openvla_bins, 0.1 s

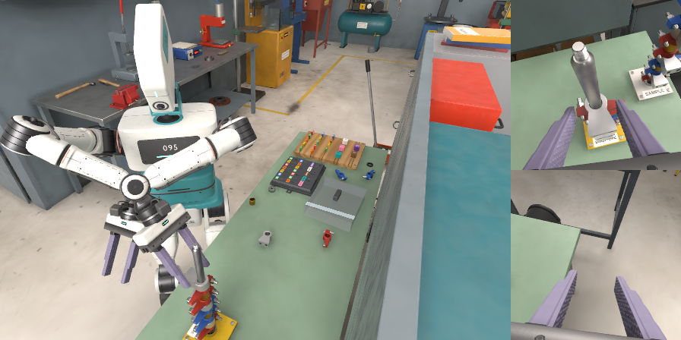R -397 299 858, -24 97 -4, -93 -21 30, 57. L -151 256 749, 49 84 22, -53 49 -69, 60. Base. Camera 917, 0 -82 -58

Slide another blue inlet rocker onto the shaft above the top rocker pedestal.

128 128 128 128 128 128 113 127 120 131 131 131 135 120 128 128 128
